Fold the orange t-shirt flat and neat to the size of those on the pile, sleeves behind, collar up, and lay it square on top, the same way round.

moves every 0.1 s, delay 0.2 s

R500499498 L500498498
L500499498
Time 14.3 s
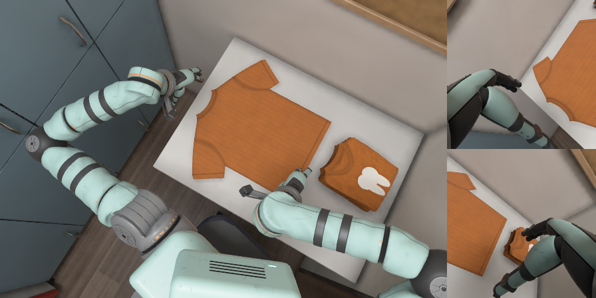C577 R541724278500600500569500572081t513490603i518589604m503590605e590659231 L476731343500600500431500428081t513510603i518411604m503411605e396712300

L502504498499499500500e502504502
R500498499 L506511497497496500500e505510505
L510518495495494501500e510517509
L515524492494494501500e515520512
L521528489494493501500e519526514
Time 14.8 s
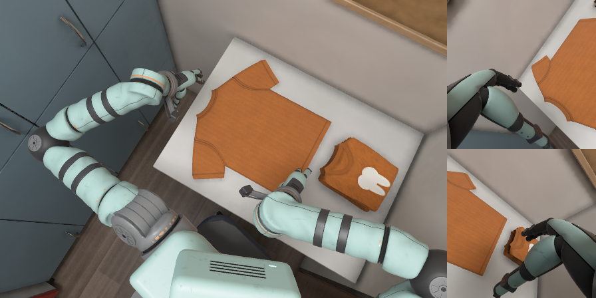C577 R541724278500600500569500572081t513490603i518589604m503590605e590658231 L478735343500600496434497425081t513510603i518411604m503411605e398716303

L528529486494493502500e525528518
L535528483495494502500e531527521
L540525479498495501500e536525522
L542520477500496501500e540522522
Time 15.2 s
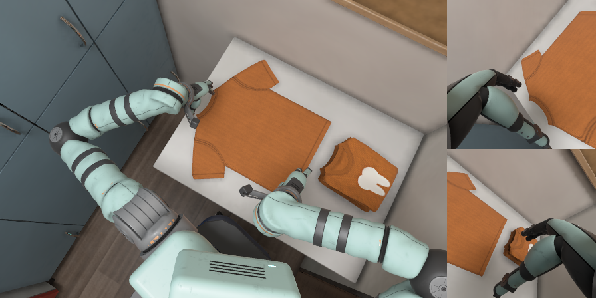C577 R541724278500600500569500572081t513490603i518589604m503590605e590658231 L489749338498599486442488419081t513510603i518411604m503411605e409727310

L542514476503497501500e543518522
L541508475505498500500
L537504476506500498500
L531500480507501498500e534504513
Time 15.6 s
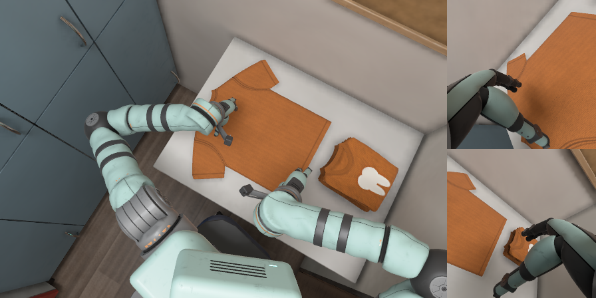C577 R541724278500600499569500572081t513490603i518589604m503590605e589659231 L507758328496599489448488416081t513510603i518411604m503411605e428734320

L524498483506501498500e528499511
L516497487505501498500e520499507
L509498491e512500504
L504498496501500499500
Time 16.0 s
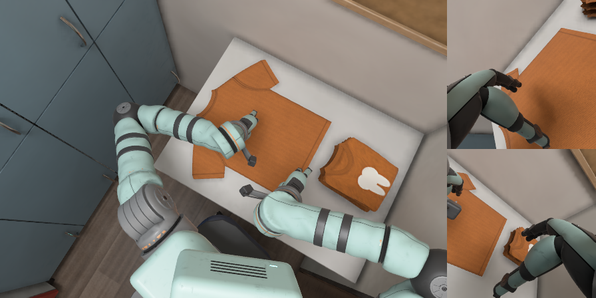C577 R541724278500600500569500572081t513490603i518589604m503590605e589658231 L520758320499600498447498415081t513510603i518411604m503411605e441734325

hold
hold
hold
hold
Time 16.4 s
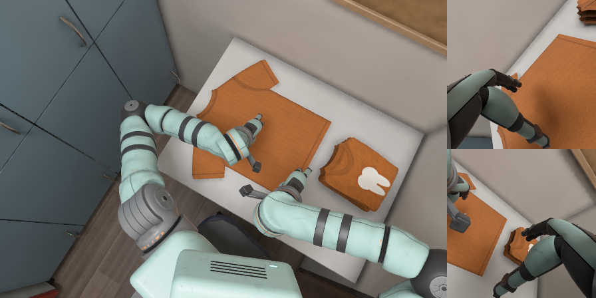C577 R541724278500600500569500572081t513490603i518589604m503590605e589658231 L521758319500600500447500415081t513510603i518411604m503411605e442735325

L500497498
L500496497
hold
hold
hold
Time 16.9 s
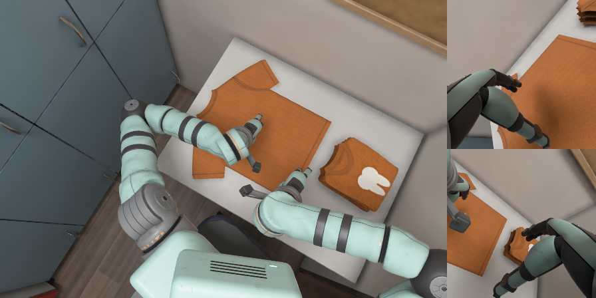C577 R541724278500600500569500572081t513490603i518589604m503590605e589658231 L521758319500600500447500415081t513510603i518411604m503411605e442734326

B495505501
B486514503
B476524505
B468532507
B462537508
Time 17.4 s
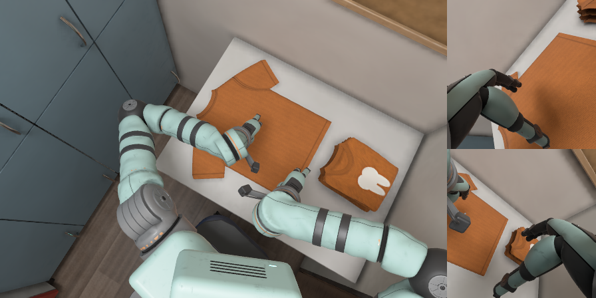C577 R537724278499600500569501573081t513490603i518589604m503590605e581658231 L517758319499600500447500415081t513510603i518411604m503411605e433734325

B461538508
B466535507
B473528506
B483517504
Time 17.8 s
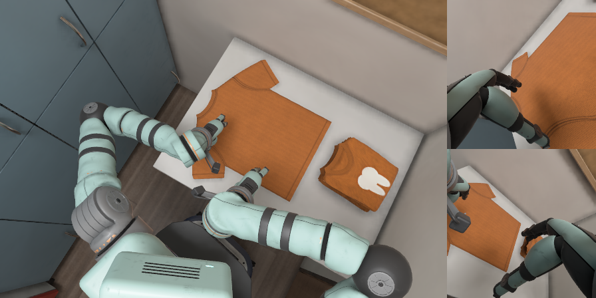C577 R509724278501600500567500574081t513490603i518589604m503590605e557658233 L488757318500600500449501414081t513510603i518411604m503411605e407734323

hold
hold
hold
hold
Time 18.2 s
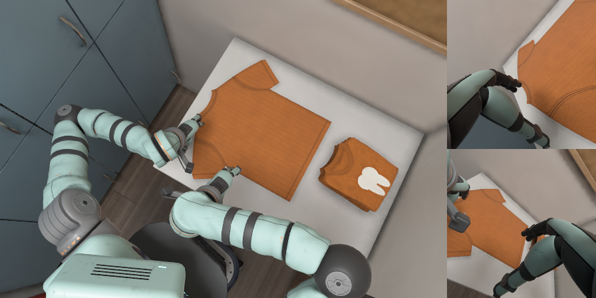C577 R500724278500600500566500575081t513490603i518589604m503590605e552659233 L479757318500600500450500413081t513510603i518411604m503411605e401734323

hold
hold
hold
hold
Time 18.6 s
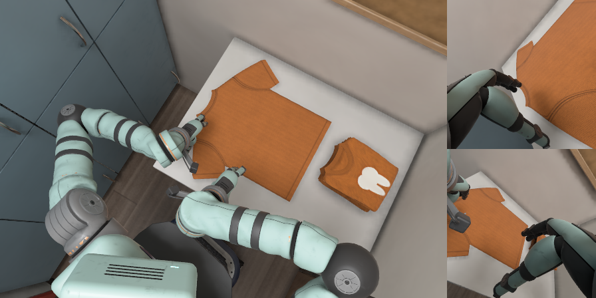C577 R501724278500600499566500575081t513490603i518589604m503590605e551658233 L480758319500600500450500413081t513510603i518411604m503411605e400734322

hold
R500499498500500501500
R495501497499501503500
R491506496497502508500e504508502
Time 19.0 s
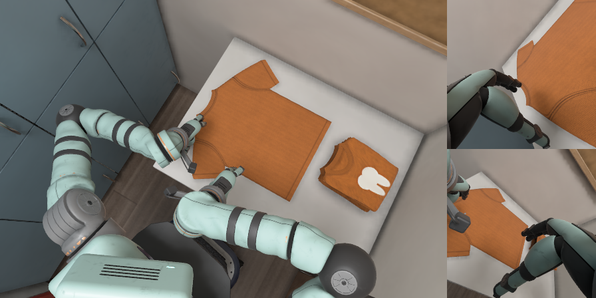C577 R501724278500600499566501575081t513490603i518589604m503590605e551659233 L480758319500600500450500413081t513510603i518411604m503411605e401734322

R487510494495504514500e507512502
R482512491494507521500e510518502
R476513489491510527500e514524502
R469512487488513532500e516530503
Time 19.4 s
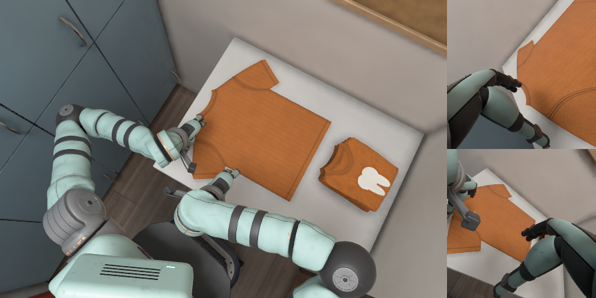C577 R496728277483598494568516571081t513490603i518589604m503590605e554664234 L480757319500600500450500413081t513510603i518411604m503411605e401734322

R463507486485517538500e516533501
R458499486481521543500e520539498
R457489488476526547500e521547496
R461476494470531551500e519551493
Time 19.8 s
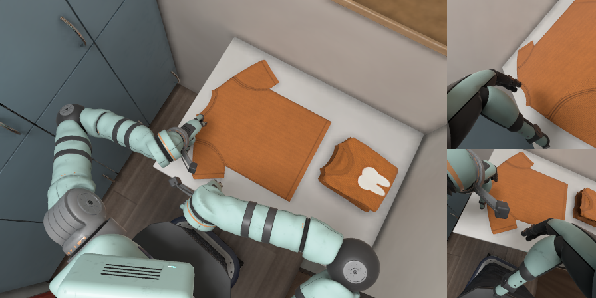C577 R479732271434574487562563548081t513490603i518589604m503590605e561678235 L480758319500600500450500413081t513510603i518411604m503411605e401734322

R468463503463535555500e518554489
R481453515456538558500e516557485
R499448529450539561500e513560480
R520448542447538563500e509559477
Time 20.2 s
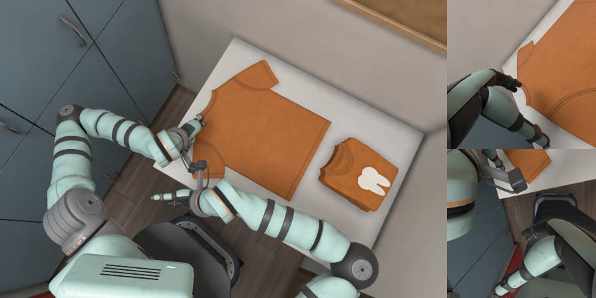C577 R462717272401503512501599487081t513490603i518589604m503590605e568700231 L480758319500600500450500413081t513510603i518411604m503411605e401734322

R540455550449536562500e505555477
R555466552452533560500e500550479
R565479551457531558500
R571494546462531555500
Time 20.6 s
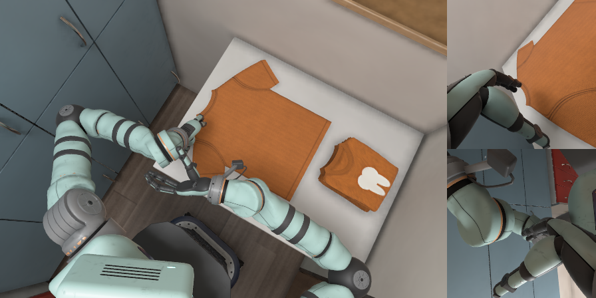C577 R475696294449463578414527457081t513490603i518589604m503590605e571721222 L480758318500600500450500413081t513510603i518411604m503411605e401734322

R573510537464530551500e492534485
R572524528466529548500e490532487
R568537518467529545500e490528489
R563548507467528541500e490525489
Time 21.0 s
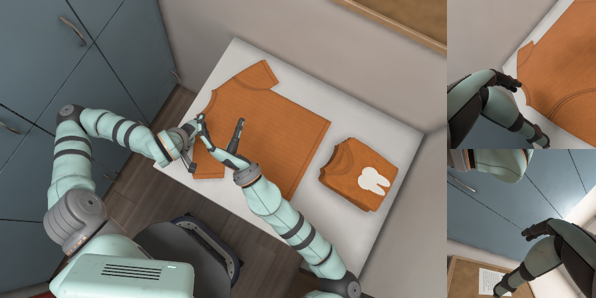C577 R508697314509502600420441509081t513490603i518589604m503590605e568734215 L480757319500600500450500413081t513510603i518411604m503411605e400734322

R554555496468527537500e490523489
R545557486469526534500e489521489
R536557478471524530500e490519489
R528554472472521526500e491517490
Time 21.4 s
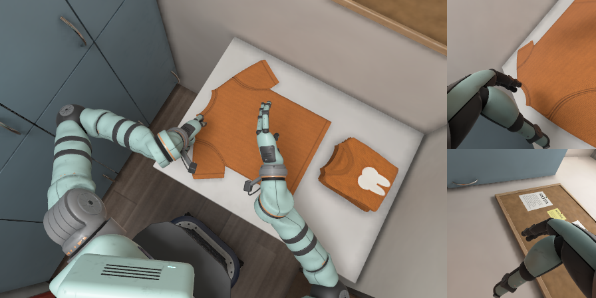C577 R535722315528560575480427565081t513490603i518589604m503590605e564744210 L480758319500600500450500413081t513510603i518411604m503411605e400734322

R522549469474519521500e491515491
R517543468476517517500e491513492
R512536468478515514500e492511493
R508529469481512511500
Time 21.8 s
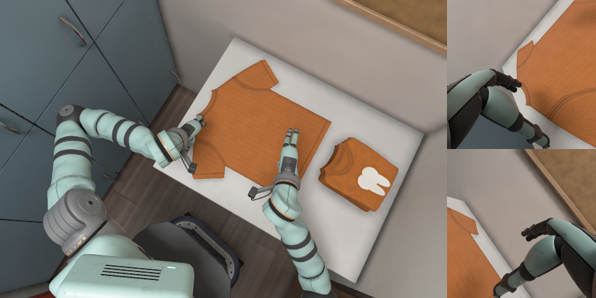C577 R546746301516591537526460588081t513490603i518589604m503590605e561751205 L480757318500600500450500413081t513510603i518411604m503411605e400734322

R506523473484509509500
R505517477487507506500
R504513481490506504500
R503508486492504503500
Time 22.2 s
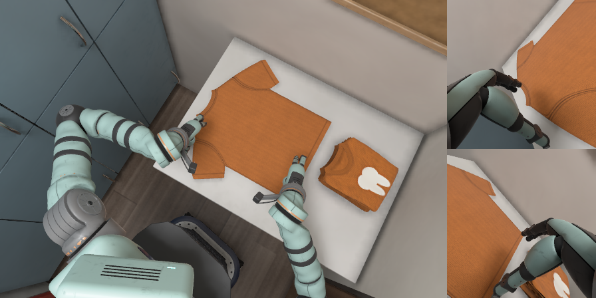C577 R549759288504599510545489589081t513490603i518589604m503590605e558755201 L480758318500600500450500413081t513510603i518411604m503411605e400734322

R502504491495502502500
R500501496
hold
hold
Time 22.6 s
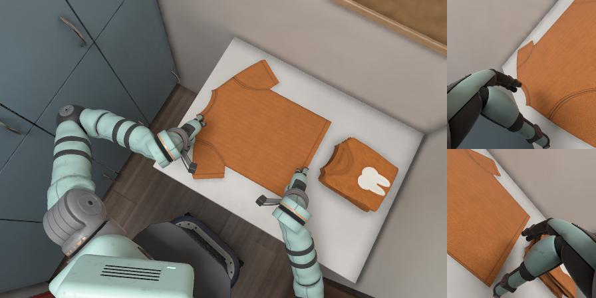C577 R550763283500600500550500587081t513490603i518589604m503590605e557756201 L480758318500600500450500413081t513510603i518411604m503411605e400734322

hold
hold
R500498498
R500497498
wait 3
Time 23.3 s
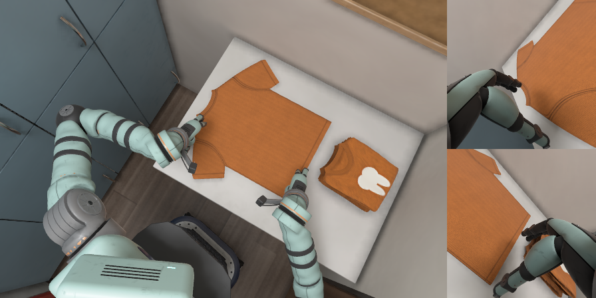C577 R550763283500600500550500587081t513490603i518589604m503590605e557756201 L480758318500600500450500413081t513510603i518411604m503411605e400734322

R499500498t500506501i500494501m500494500 L500500496t500494501i500506501m500506500
R500502498t500511501i500489501m500488500 L501502493t500489501i500511501m500512500
R500504499t500511501i500488501m500488500 L501503491t500489501i500512501m500512500
R500505499t500512500i500489500m500488500 L502504490t500488500i500511500m500512500
R500505499t500512500i500489500m500488500 L502505489t500489500i500511500m500512500
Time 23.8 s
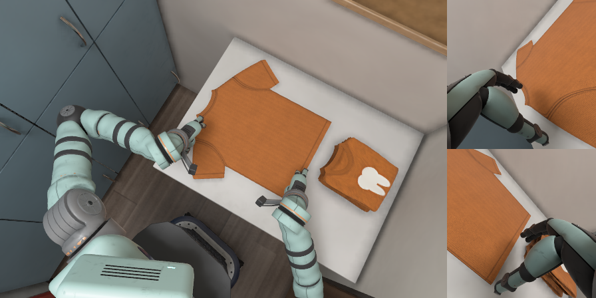C577 R550764283500600500550500587071t513497605i518581606m503582605e557757200 L480759317500600500450500413071t513503605i518420606m503419605e401735322

R500506498t500512500i500489500m500488500 L502507488t500488500i500511500m500512500
R500507498t500507500i500493500 L501508488t500496500i500501500m500501500
R500507499t500509499i500496499m500498499 L502509487t501486498i500507499m500504499
R500508499t500500499i500498500m500498500 L502510487t500498500i500504500m500504500
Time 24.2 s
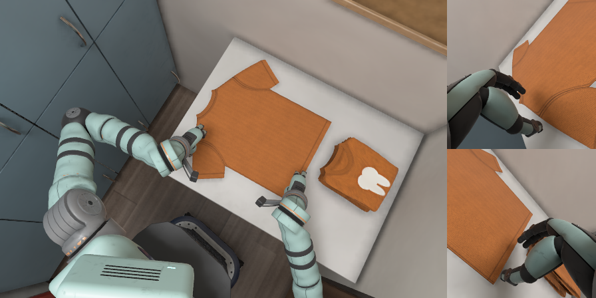C577 R550767282500600500550500587044t513511605i518567606m503567605e556758198 L481762312500600500450500413045t513490605i518433606m504433605e404739320

R500509498t500503500i500497500m500497500 L501510487i500502500m500502500
R500509498t500508499i500494499 L501511488t500489498i500508499m500505499
R500509499t502522495i500485497m500493498 L501511488t499500500i500501500m500501500
R500509499499501500500t500501500i500499500m500499500 L501511489t500492499i500506499m500503500
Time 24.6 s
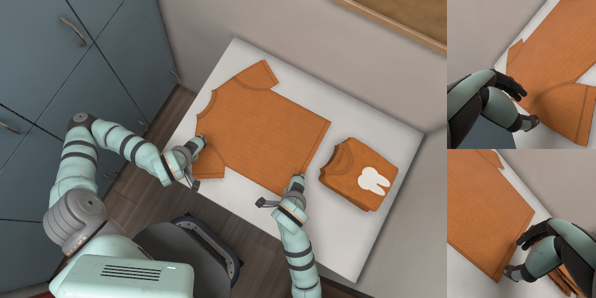C577 R550771282500600500550500587037t513514604i518564605m504564605e556759196 L482767307500600500450500413038t513486604i518436605m504435605e405744318

R500508499i500504501 L501512490t500505501i500497501m500500501
R500508499 L500512491i500497500
R500508498 L500511491m500499500
R500507498 L500510492t500503500
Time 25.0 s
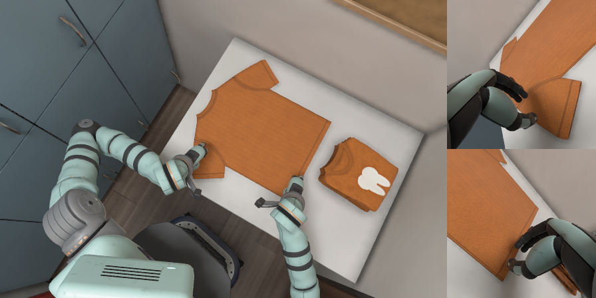C577 R551776282500600499551501586029t513520604i518560605m504562605e555759195 L482773303500600500450500413030t513481604i518439605m504437605e406748315

R500506499 L499510493
R500505499 L499509495
R500505499 L499509495
R499504499 L500507496
